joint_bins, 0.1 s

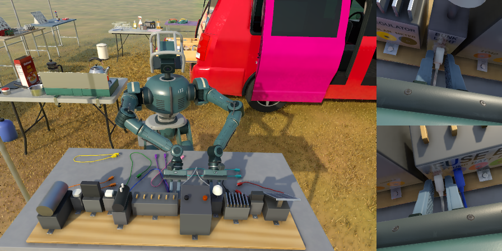R joints 96 10 -119 74 -121 62 96, 646 -77 51, 63 -17 -75, -26 -96 0, 20. L joints 92 23 -114 72 -119 35 57, 690 108 52, 67 -18 -72, -26 -97 0, 20. Torso joints 310. Base. Camera 1380 -209 894, -83 21 -52, 24 97 2

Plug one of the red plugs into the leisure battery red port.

130 129 129 132 128 131 130 46 133 138 128 141 130 130 124 46 128 128 128 128
